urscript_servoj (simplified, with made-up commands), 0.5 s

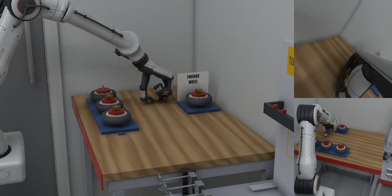R joints -13 23 97 -4 27 -12, 719 180 0, 0 -1 -100, 96 27 -1, 15, tips 24 41 155, 24 93 156, 9 62 105, -14 57 94, -31 55 85. Torso joints 383. Base. Camera 220 -1579 590, 24 92 -30, 97 -26 -2
servoj([-0.2284, 0.4045, 1.6874, -0.0670, 0.4746, -0.2111])
rq_move(227)
set_thumb([0.024, 0.041, 0.155])
set_index([0.024, 0.093, 0.156])
set_middle([0.009, 0.062, 0.105])
set_ring([-0.014, 0.057, 0.094])
set_little([-0.031, 0.055, 0.085])
set_torso([0.383])
set_base([0.000, 0.000, 0.0000])

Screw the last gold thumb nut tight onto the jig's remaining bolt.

servoj([-0.2290, 0.4041, 1.6880, -0.0677, 0.4744, -0.2099])
rq_move(232)
set_thumb([0.024, 0.043, 0.155])
set_index([0.025, 0.088, 0.156])
set_ring([-0.014, 0.058, 0.094])
set_little([-0.030, 0.055, 0.084])
set_base([0.000, 0.000, 0.0003])
